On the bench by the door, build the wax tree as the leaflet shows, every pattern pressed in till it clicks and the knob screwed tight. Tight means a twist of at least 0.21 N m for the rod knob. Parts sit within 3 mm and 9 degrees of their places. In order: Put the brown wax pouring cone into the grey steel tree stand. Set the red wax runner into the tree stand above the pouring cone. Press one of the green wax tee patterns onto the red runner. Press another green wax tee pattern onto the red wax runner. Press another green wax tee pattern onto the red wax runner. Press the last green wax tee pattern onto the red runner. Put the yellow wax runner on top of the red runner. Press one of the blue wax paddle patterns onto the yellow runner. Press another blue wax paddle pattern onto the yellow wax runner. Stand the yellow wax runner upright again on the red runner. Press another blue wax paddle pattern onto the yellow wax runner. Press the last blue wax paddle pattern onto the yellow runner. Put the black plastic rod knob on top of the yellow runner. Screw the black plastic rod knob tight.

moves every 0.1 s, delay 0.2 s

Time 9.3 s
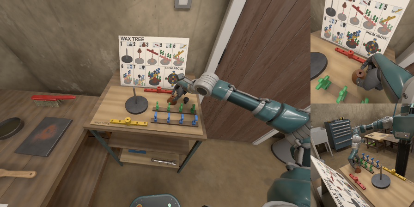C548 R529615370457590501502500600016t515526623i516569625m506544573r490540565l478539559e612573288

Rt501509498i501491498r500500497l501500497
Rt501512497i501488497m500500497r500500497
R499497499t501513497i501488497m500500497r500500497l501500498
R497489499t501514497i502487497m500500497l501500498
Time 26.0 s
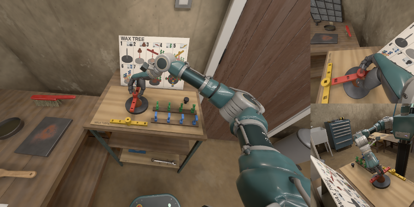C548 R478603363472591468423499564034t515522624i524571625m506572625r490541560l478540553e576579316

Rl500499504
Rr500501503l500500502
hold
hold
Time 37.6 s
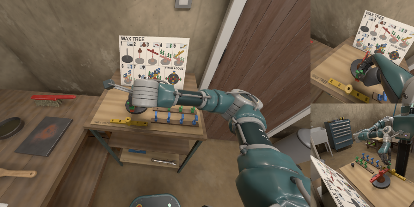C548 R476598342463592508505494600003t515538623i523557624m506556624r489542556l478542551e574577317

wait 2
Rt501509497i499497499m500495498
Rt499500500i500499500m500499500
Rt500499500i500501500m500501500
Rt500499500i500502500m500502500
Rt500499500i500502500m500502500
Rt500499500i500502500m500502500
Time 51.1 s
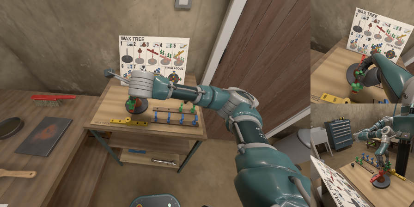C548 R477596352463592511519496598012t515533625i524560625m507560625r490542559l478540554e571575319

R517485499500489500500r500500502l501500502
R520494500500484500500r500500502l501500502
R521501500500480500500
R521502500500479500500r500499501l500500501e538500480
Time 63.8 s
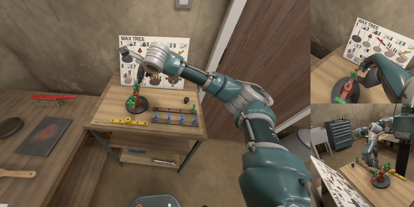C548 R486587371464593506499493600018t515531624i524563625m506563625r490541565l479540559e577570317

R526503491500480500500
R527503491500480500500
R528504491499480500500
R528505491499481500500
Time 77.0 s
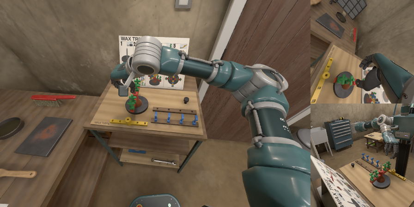C548 R473581345500595531408488537040t515520624i524574626m507574625r490540566l478539559e576555319

R495527477506484492500
R495535478505487493500
R496544480503491495500e499520499
R497547485e500523498
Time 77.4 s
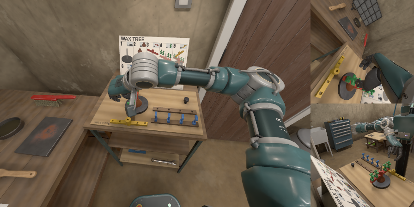C548 R472589337503592539401497514040t515520624i524574626m507574625r490540566l478539559e575557319

R497542490e501521498
R499532495e501518498
R499518497e501512498
R499509498
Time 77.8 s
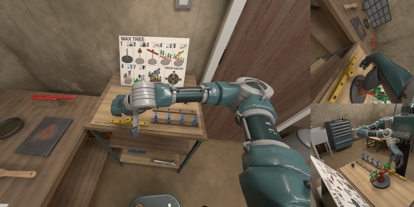C548 R471607332503591541400500509040t515520624i524574626m507574625r490540566l478539559e575565319

hold
hold
hold
hold
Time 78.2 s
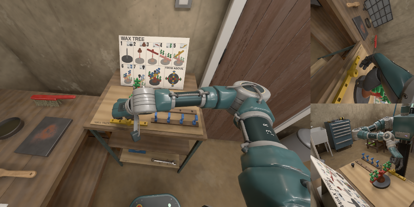C548 R471610332503591541400499509040t515520624i524574626m507574625r490540566l478539559e575569318

hold
R499506499
R498513498t500503500i500496500m500497500
R499518498i500497500m500498500
R499517498t501509499i499495499m499496499r500500498l501500499
R499511499t500501500i500498500m500499500r500500501l501500500
Rt500505499i500496499m500497499r500500499l500500499
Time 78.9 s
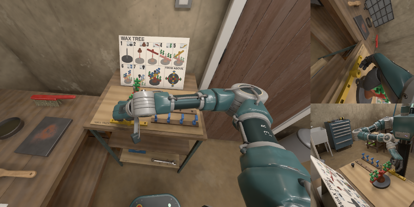C548 R470615332503591541400499509035t515522624i524572626m507572625r490540566l478539559e575572318

Rt500497500i500501500m500500501r500500501l500500501
Rt500501500i500498500m500498500
Rt500502501i500497501m500496501
Ri500496500m500495500
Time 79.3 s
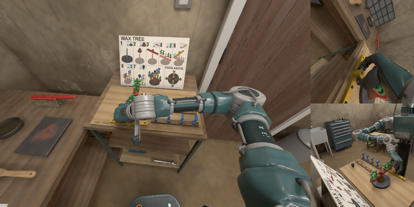C548 R470617332503591541400499509029t515525624i523569625m506570625r490540565l479539559e575573318

Rt500504500i500495500m500495500
Rt500499500i500494500m500494500
Rt500502500i500499500m500499500
Rt500509498i500498499m500497498r500500499l500500499
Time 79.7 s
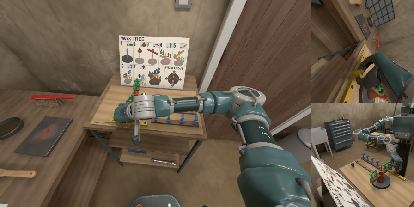C548 R470617332503591541400499509024t515527625i524565626m506566626r490540566l479539560e575573318

Rt501517496i499496498m500495497r500500497l500500497
R499498499t502520494i499493497m499492496l501500497
R499490499t501517495r500500497
R499479499t501517495i499491498m499490497r500500497l501501497
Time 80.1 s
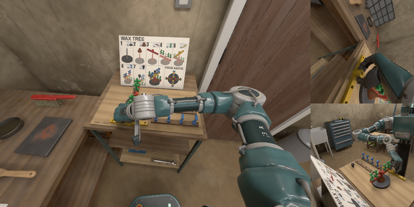C548 R470617332503591541400499509021t515528624i524564625m507565625r490540564l479539558e575573318

R500464500
R500452502r500500497l500500498
R500445504r500500497l500500498
R500444506e499463503
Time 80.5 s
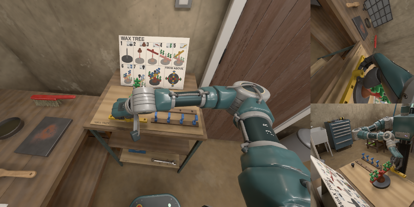C548 R471607332503591541400499509020t515529624i524563625m506565626r490540561l479540555e575569318

R501445509m500491496r500501498l500501498
R502446513
R503448518
R504451524r499501499l500501499
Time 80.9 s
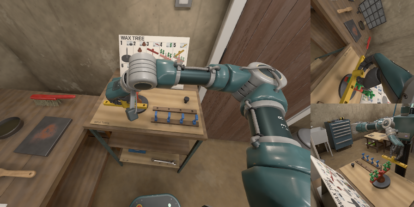C548 R471584335503591541400499509020t515529624i524563625m506565626r490541558l479540552e575554320

R507461533
R509474541
R510498543r500501499
R508519539e505514500
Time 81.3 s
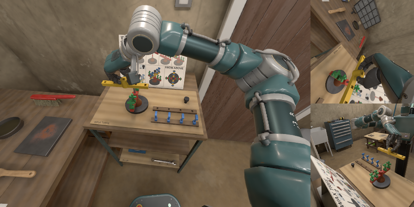C548 R474567347503591540400500509020t515529624i524563625m506565626r490542557l478541551e574546319

R506532527
R503532515
R500524504
R499513500
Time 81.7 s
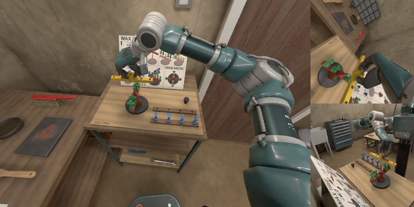C548 R477575361503591540400500509020t515529624i524563625m506565626r490542556l478542551e575550319

R499505499
hold
hold
hold
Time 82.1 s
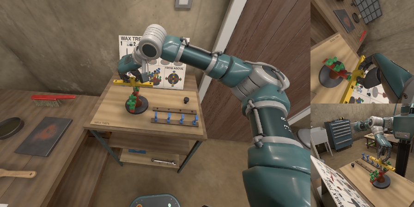C548 R477580362503591541400500509020t515529624i524563625m506565626r490542556l478542551e576554319

hold
R499500498498499501500
R500502498496499501500
R500506499496499501500
R499510499
R499513499
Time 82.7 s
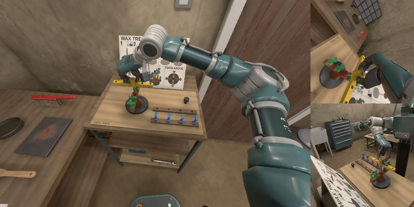C548 R477581362502592538400499508020t515529624i524563625m506565626r490542556l478542551e576555319

R499514498
R499518499500499500500
R499521499500497500500
R499520499500497500500
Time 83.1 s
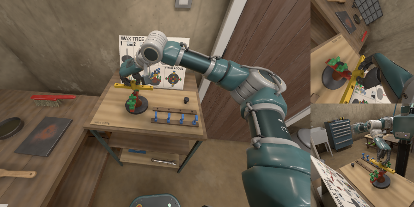C548 R477586362501593537400499508020t515529624i524563625m506565626r490542556l478542551e576558319

R500516499501497500500t501513497i498494498m500493498
R499509498t500505499i499498499m500498499
Rt500499500i500501500m500501500
Rt500499500i501501500m500501500
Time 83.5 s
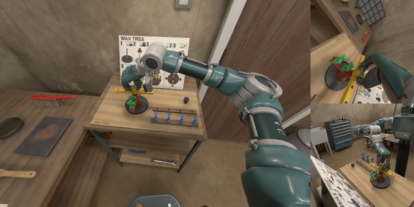C548 R477593362500593537400498504021t515528624i524563625m506565626r490542556l478542551e577562318

Rt500498500i500502500m500502500
Rt500498500i500502500m500502500
Rt500495500i500507500m500505500r500499501l500499501
Rt500495500i500507500m500505500r500497503l500499504
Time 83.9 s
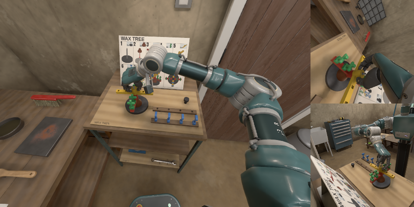C548 R477594362500593537400498503025t515526625i524565625m506567626r490542556l478542551e577563318

Rr500499506l500499503
Rr500499505l501499506
hold
Rr500500502l501499504
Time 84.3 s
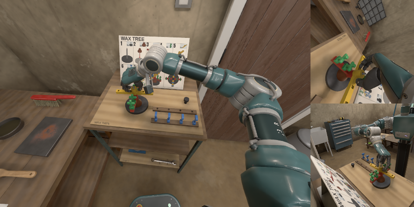C548 R477594362500593537400498503036t515522625i524572625m506572626r490540560l478540554e577563318

Rr500500502
Rr500500502
Rr500500502
hold
R499495499e499493501
R499486499e499491501
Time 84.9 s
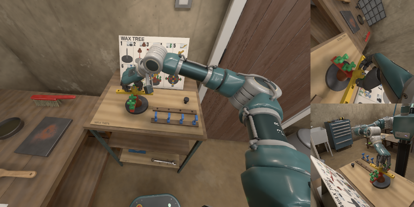C548 R477594362500593537400498503037t515521625i524573625m506573626r490540565l479539559e577563318

R503479496t500506500i500495500m501494500e504489499
R509478489
R518485480500501500500t500506500i500495500m500494500
R528496471501502501500t500501500i500499500m500498500
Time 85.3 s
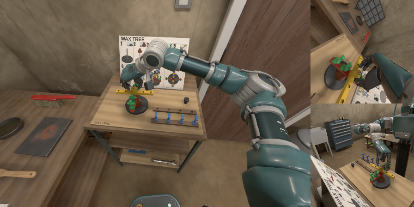C548 R478589361500593537400498503031t515524625i524570626m506570626r490540565l479539559e578560318

R534509464501502501500t500505499i499497500m500496499
R536516462501502502500t500502500i500497500m500498500
R534521464t500504499i500497499m500497499
R531525466501501501500t501509498i500495499m500496498r500501498l500500498
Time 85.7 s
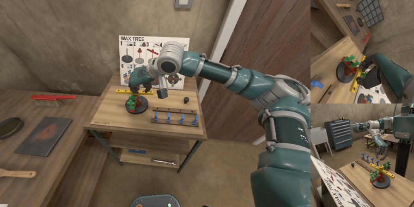C548 R490588349499592538400497506022t515529624i523566626m507564625r490540565l479539559e589559312

R526527471t499500500i500499500m500501500r500500501l500500501
R518527478500501500500t500497501m500502501r500500501l500500501
R510522487l500500501
R504516494i500501500
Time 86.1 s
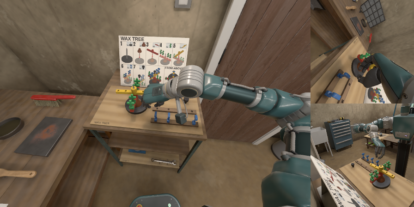C548 R502598337498592540400495507015t515533624i524563625m507563625r490540565l479539559e604565300

R501509498500500500500
hold
hold
hold
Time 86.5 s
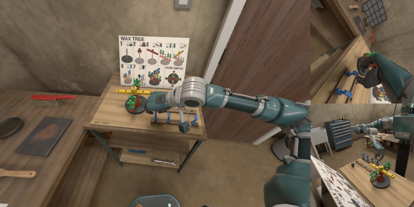C548 R504604335498592540400495508020t515529625i524564625m506564626r490540566l478539560e607568295

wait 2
R499505499
R499510498500501499500t500503500i500498500m500497500e501501499
R499514498t500504499i500499500m500498499
R498512499t500509497i499497499m500495498r500500498l500500498
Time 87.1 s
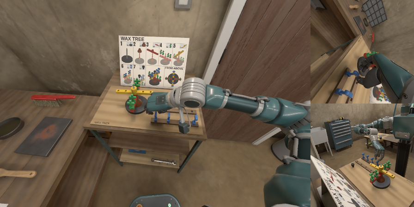C548 R504605335498592539400495508020t515529625i524564625m506564626r490540566l478539560e608568295

R499508499t500501500i500501500m500499500r500501500l501500500
Rt500504500i500498500m500498500r500500499l501500499
Rt501508498i500496499m499496499r500501498l500501498
Rt501510497i499494499m499495498r500500497l500500497
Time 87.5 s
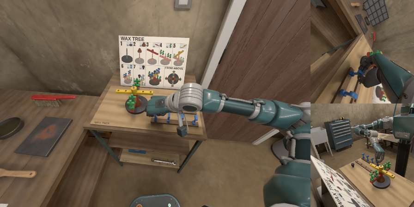C548 R504610335499592539400495508012t515535623i523562625m507560625r490540565l479539559e607569295

Rt501515495i499492498m499492497r500500497l501500497
R499499499t501515494i499491497m500491496r500500497l501501498
R499493499t501516494i499491497r500500497l501501498
R498486501r500500497l500500498
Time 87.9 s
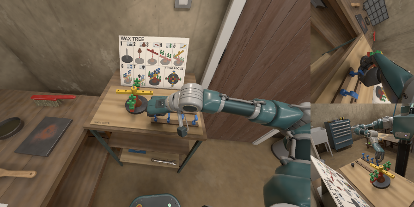C548 R504610335499592539400495508005t516539623i523560625m506558624r490540562l479539556e607569295

R497475506l500500498
R495467514r500501497l500500498
R493461523500499500500
R491459530500498500500l500501498
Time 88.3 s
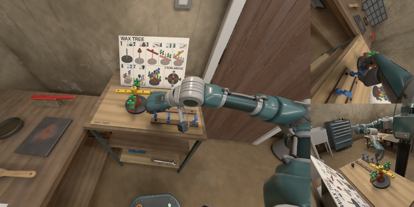C548 R504603337499592540400495508005t515538623i524559625m506558624r490540559l479540553e607567296

R490460535500498500500
R490464537501498500500r499501499
R491473534501498500500e482488516
R492483528e484491513
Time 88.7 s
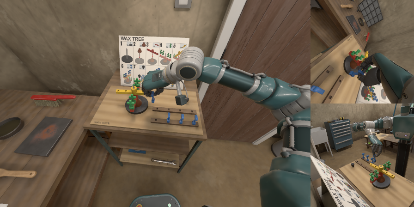C548 R500587349498592539400495506005t515538623i524559625m506558624r491541557l479541551e601561303

R495494517500499500500e491497507
R497501508
R499504501
hold
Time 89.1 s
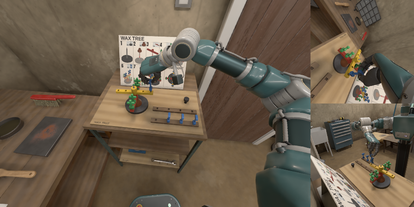C548 R498581359497592539400495504005t515538623i524559625m506558624r490542556l478541551e595557308

R499501499
hold
hold
hold
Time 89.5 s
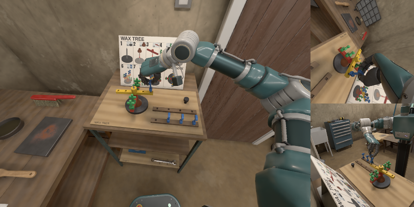C548 R498582360497592540400495504005t515538623i524559625m506558624r490542556l478541551e595558308

hold
R500500499499496501500
R500501500498492501500
R500502501498493501500
R498503501
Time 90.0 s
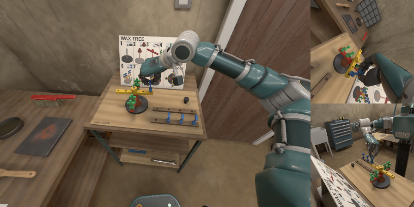C548 R498582360495592539400495501005t515538623i524559625m506558624r490542556l478541551e595558308

R498503501
R498503500
R499503499
R499504498
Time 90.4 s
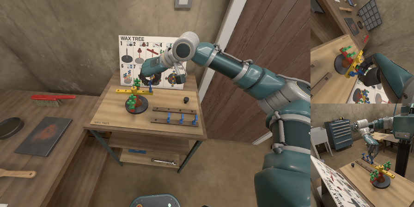C548 R498584361493593537400494496005t515538623i524559625m506558624r490542556l478541551e594560308

hold
hold
hold
R499501499
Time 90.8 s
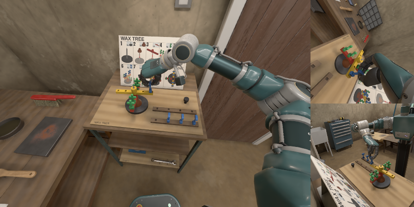C548 R498585361493593537400494496005t515538623i524559625m506558624r490542556l478541551e594560308

R500503499
R500504499
R499504499
R499504499
R498504499
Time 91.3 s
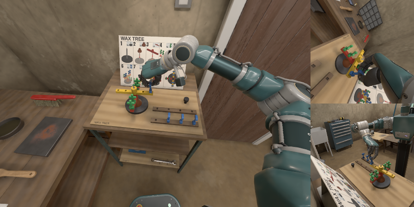C548 R498586361493593537400494496005t515538623i524559625m506558624r490542556l478541551e595561308

R498503499
R499501499
R499498499
R499497499
R498497499
